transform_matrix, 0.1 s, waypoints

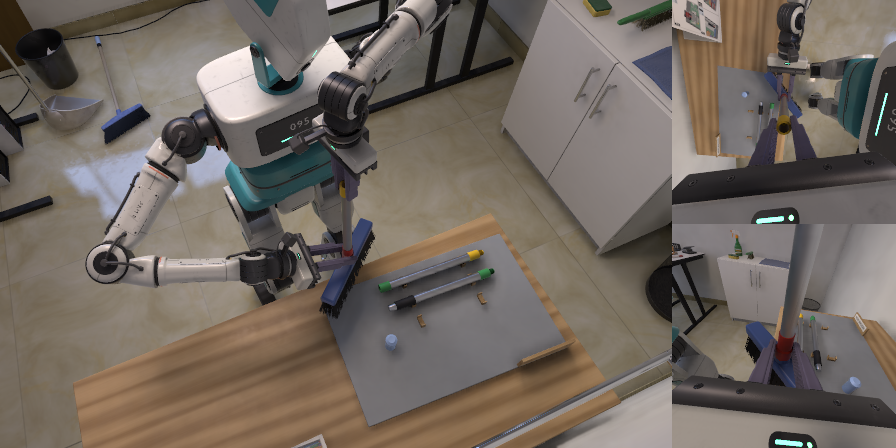R 366 -1 182, 8 89 -45, 100 -9 0, 29. L 367 -3 477, 0 2 -100, -99 -14 0, 24. Base. Camera 859 -273 1309, -45 22 -87, 48 87 -3
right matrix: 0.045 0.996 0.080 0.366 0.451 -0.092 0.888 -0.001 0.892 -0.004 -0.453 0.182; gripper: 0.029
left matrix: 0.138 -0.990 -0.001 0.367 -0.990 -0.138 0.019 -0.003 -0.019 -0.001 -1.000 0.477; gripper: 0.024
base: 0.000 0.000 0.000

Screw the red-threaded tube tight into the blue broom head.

right matrix: 0.042 0.996 0.083 0.366 0.446 -0.093 0.890 -0.001 0.894 -0.001 -0.448 0.183; gripper: 0.000
left matrix: 0.136 -0.991 -0.001 0.366 -0.990 -0.136 0.019 -0.003 -0.019 -0.002 -1.000 0.477; gripper: 0.000
